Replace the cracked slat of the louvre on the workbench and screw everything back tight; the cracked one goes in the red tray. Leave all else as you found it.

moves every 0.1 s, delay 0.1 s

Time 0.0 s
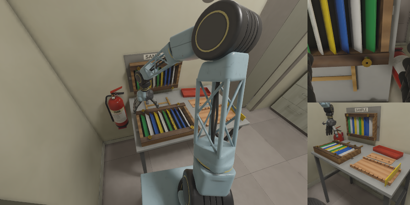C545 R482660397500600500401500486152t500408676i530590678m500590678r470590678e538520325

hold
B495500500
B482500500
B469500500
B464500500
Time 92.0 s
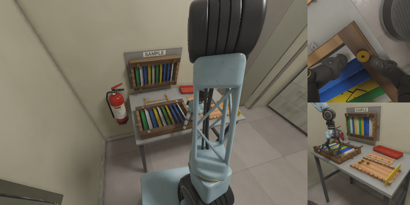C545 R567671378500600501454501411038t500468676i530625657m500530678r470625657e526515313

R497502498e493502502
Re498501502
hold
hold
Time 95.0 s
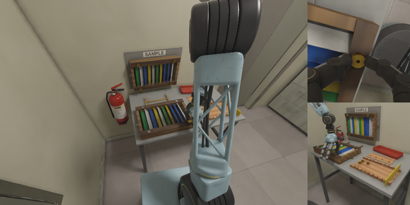C545 R566678378500600500557500418019t500477675i530618663m500519677r470617663e531517317

Ri500492506r500492505
Ri500492505r500492505
Ri500492505r500492505
R500499500500500500500i500493504r500492505
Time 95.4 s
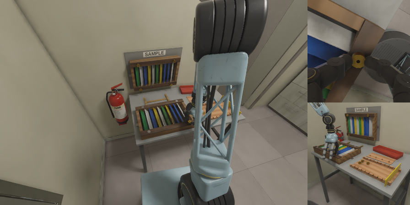C545 R566678378500600500560500420018t500477675i530608670m500519677r470608669e531517317

Rt500522491m500467484r500495503
Rt500508498i500501500m500488496r500501499
R500498500t500499500i500504498m500500501r500505497
Rm500501500
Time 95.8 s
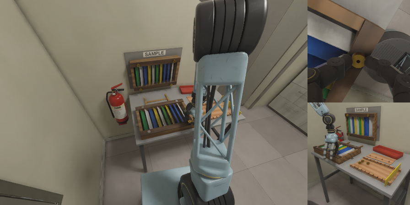C545 R566678378500600500560500420021t500476675i530606671m500520678r470604671e531516317

R501499499t500499499
R503499496i500501499m500500499
R505498491t500498499m500502499
R499498485500504500500t500496500i500506496m500506500r500506496
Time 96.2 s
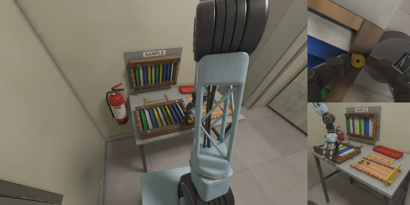C545 R566678377500600500560500420025t500473675i530607670m500521677r470607670e532516316

R493499479500508500500t500497500i500511492m500506501r500512492
R493499476500511500500t500500499i500513490m500505501r500513491
R500499477500511500500i500511491r500511492
R509500482500511500500m500502500r500507494
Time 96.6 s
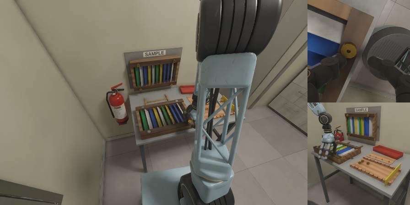C545 R565677369500600500551500414037t500466676i530618662m500527678r470619662e532513310

R516500488499511500500t500502500i500504496
R520500497499511500500t500502500
R522500507500511500500i500502498r500504496
R516501515500511500500r500503497
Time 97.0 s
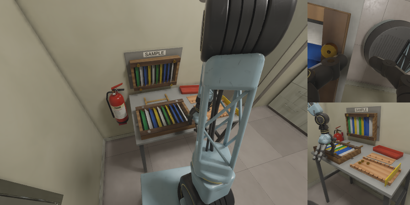C545 R570677365500600500538500408035t500470675i530623658m500528678r470620661e533514311

R509500519500511500500t500498501
R499500521500511500500
R491500519500511500500t500496502r500503497
R481500513500511499500r500503497
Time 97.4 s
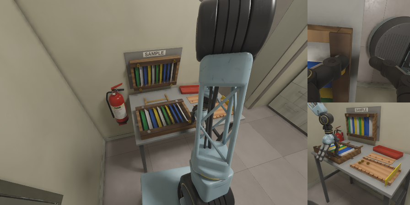C545 R573677372499600500524500403035t500471675i530625656m500528678r470619662e531516316

R475500507500511499500t500496501
R472501498500510500500t500497501r500503497
R474501490500510500500r500503497
R481501484500510501500t500501500r500503497
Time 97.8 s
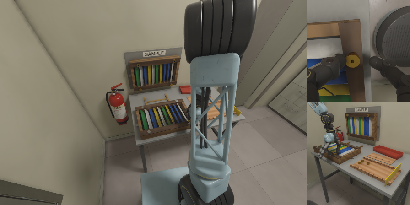C545 R564677374500600500508500400040t500465677i530625656m500528678r470617663e525516314

R488500481500510501500t500503499r500504496
R499500479500510500500t500504499
R507500481500511500500r500506495
R517500486499511500500t500505499
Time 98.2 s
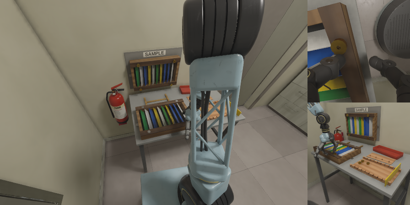C545 R560677367500600501495501400039t500466676i530625656m500528678r470615665e525514309

R523500495499512500500
R522500505499511500500r500505496
R517500512500511500500t500499500r500505496
R510500518500511500500t500498500r500505496
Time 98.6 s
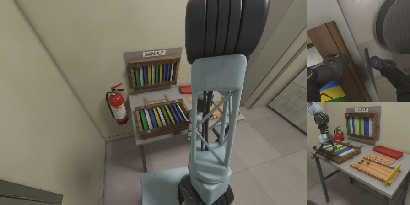C545 R568677366499600500480500402033t500472675i530625656m500528678r470619662e525515312

R502500521500511500500t500496501r500505496
R490500520500511499500
R484501519500510499500t500495501
R487503516500506500500t500496501
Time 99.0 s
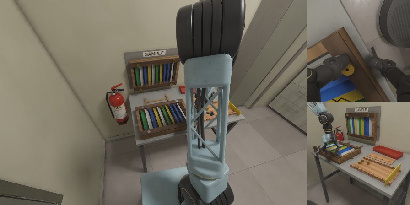C545 R568677373500600500464500407037t500469676i530625656m500528678r470623658e520518317

R495505512r500502498
R502503507
Rt500502500
R500500500r500503497
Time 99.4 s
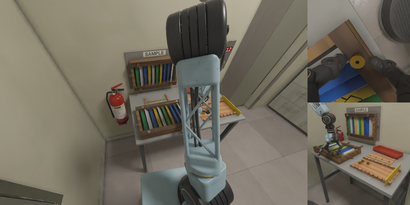C545 R566678378500600500461500408039t500466676i530625656m500528678r470623659e519520320

hold
hold
R498497495e504495493
R495495491e503493488
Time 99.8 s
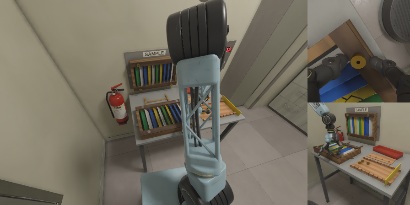C545 R566678378500600500461500408037t500468676i530625656m500528678r470623659e520519320

R487496493e493496489
R480499496t500502499e481501493
R477500492e477501492
R483500484t500505498e481499489
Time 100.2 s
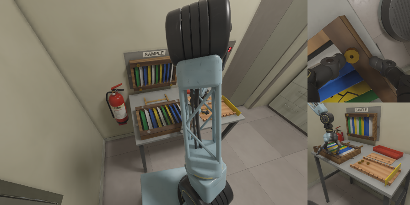C545 R560677375500600500461500408039t500466677i530625656m500528678r470622659e515518315

R494500479t500505499e492496487
R504500477t500506499e503494487
R516500479e510495493
R523500486
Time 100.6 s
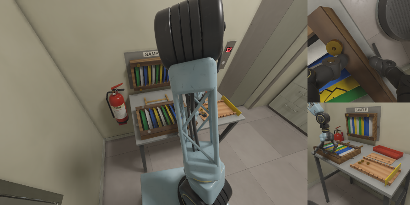C545 R558677367500600500462500408034t500471675i530625656m500528678r470622659e515516311

R525500498
R523500507t500498500
R516500516t500497501
R506501521
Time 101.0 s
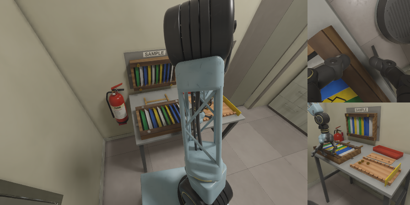C545 R568677367500600500461500408033t500472675i530625656m500528678r470622659e517518315

R494500521t500497501
R487501519t500497501
R488503517t500497501
R494506513
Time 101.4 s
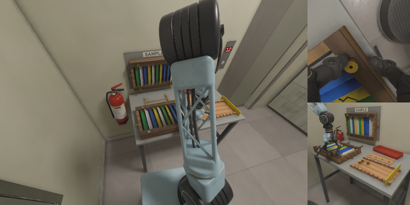C545 R566677375500600500461500408037t500468676i530625656m500528678r470622659e514521320

R501505508
Rt500501500
hold
hold
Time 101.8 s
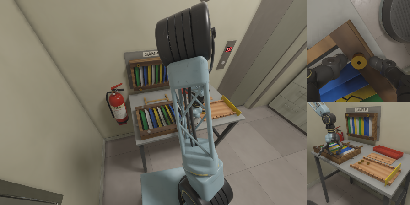C545 R566678378500600500461500408037t500468676i530625656m500528678r470622659e514522322

hold
R498497495
R495495491
R487495492
R480498496t500501499
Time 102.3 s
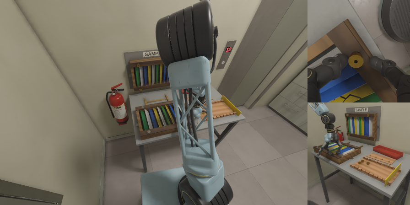C545 R565677376500600500461500408039t500467677i530625656m500528678r470622659e513520319

R478500492t500504498
R483500484t500505498
R494499478t500505499
R504500476t500506499
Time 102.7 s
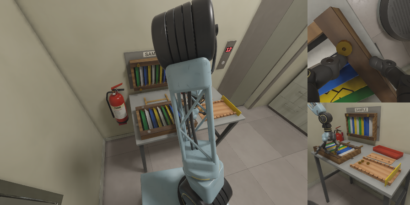C545 R557677372500600500462500408039t500467676i530625656m500528678r470622659e512518313

R516500479
R524501486t500502500
R527500497t500499500
R525500506t500498501
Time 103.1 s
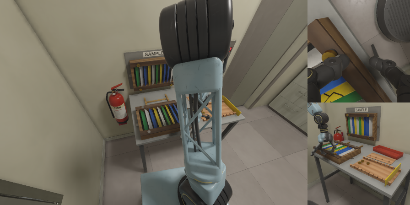C545 R563677365500600500461500408033t500472675i530625656m500528678r470622659e516516312

R518500516t500497501
R508500523
R494500524
R485501522
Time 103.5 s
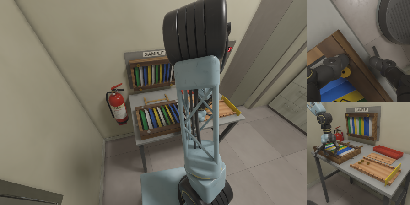C545 R569676372500600500461500408035t500470676i530625656m500528678r470622659e516520319

R488503516
R495505510
R501504505
hold
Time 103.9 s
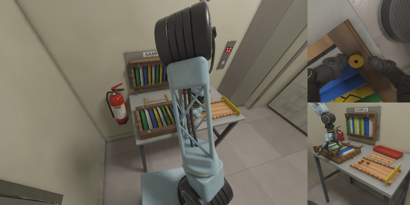C545 R566678377500600500461500408036t500469676i530625656m500528678r470622659e513522322

R500500500
hold
hold
R500499500t500504500m500497500r500502498
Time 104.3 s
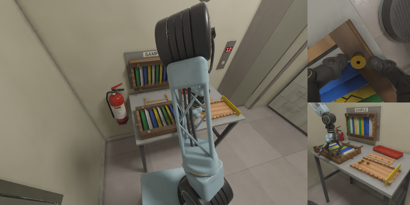C545 R566678378500600500461500408036t500469676i530625656m500528678r470622659e513522322

Rt500506500m500495500
R501499500
Rt500506500m500495500
Rt500506500m500495500
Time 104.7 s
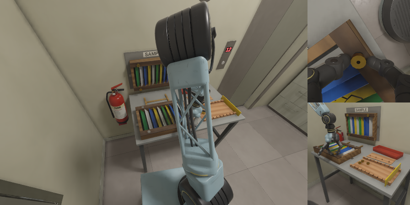C545 R566678378500600500461500408026t500474676i530625656m500524678r470622660e514522322

Rt500506500
Rt500502500m500499500
R500500499500496500500t500506497i500497503m500491496r500501499
R500500499500479500500t500512495i500494505m500482493r500498502
R500499499500460500500t500516493i500493506m500477490r500494505
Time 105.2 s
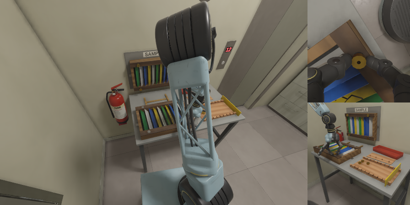C545 R566678378500600500465500406022t500476676i530624657m500521678r470621660e515521321

R500499500500449500500i500492506m500479492r500492506
R500499500500446500500t500516494i500492506m500478492r500491507
R500499500500446500500i500492506r500493505
R500499499500447500500i500492505r500494504
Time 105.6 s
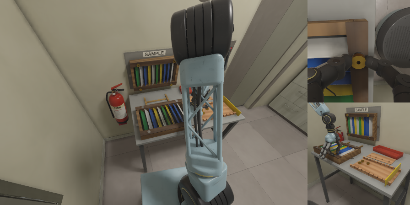C545 R566678378500600500533500406020t500477676i530615665m500520677r470613667e525518319

R500499499500447500500i500492505r500497502
R500499499500447500500i500492505r500496502
R500499500500446500500i500492505m500479491r500496502
R500499499500447501500i500492505r500496502
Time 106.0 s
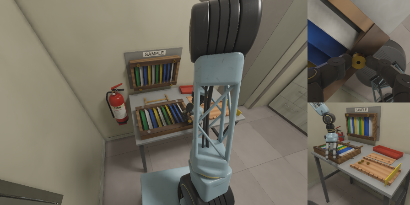C545 R566678378500600500588500453020t500477676i530605671m500520678r470607671e532516316

R500499499500448501500i500491504r500495503
R500499499500449500500r500494503
R500498500500449500500
R500499500500449500500
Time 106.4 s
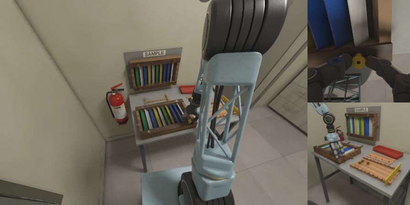C545 R566678378500600500597500524020t500477676i530596675m500520678r470601674e539515315

R501499500500449500500i500499501m500478491r500497501
R500498499500449500500
R500499500500449500500r500497501
R500499500500449500500
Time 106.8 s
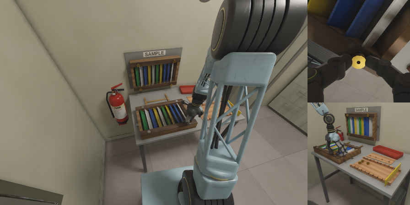C545 R566678378501600500550500586020t500477676i530595676m500520678r470596676e544515313

R500498500500449500500
R500498500499449500500
R500499500499449500500
R500499500500449500500
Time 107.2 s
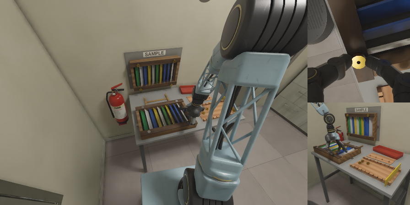C545 R566678378501600500490500600020t500477676i530594676m500520678r470595676e550514312

R500498500500450501500
R500498500500450500500
R500499500500449500500
R500498500500449500500
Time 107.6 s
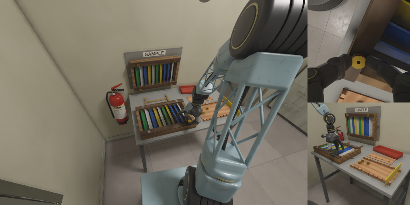C545 R566678378501600500428500570020t500477676i530594676m500520678r470595676e555514311

R500499500500449500500
R500500500500449500500
R500500499500449500500
R500500499500449500500
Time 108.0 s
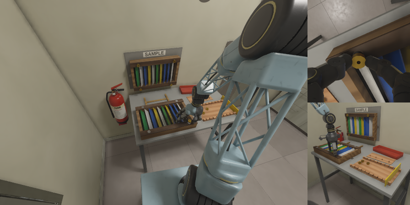C545 R566677378500600500400500506020t500477676i530594676m500520678r470595676e561515309

R500500499500449500500
R500500500500449500500
R500500500500452500500
R499498500500467500500
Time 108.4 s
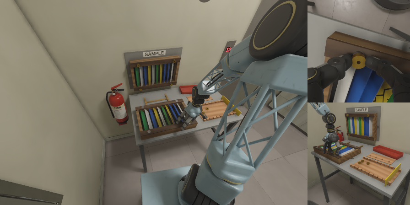C545 R566677378500600500426500433020t500478676i530594676m500520678r470595676e567515308

R499497500
R499497500
hold
hold
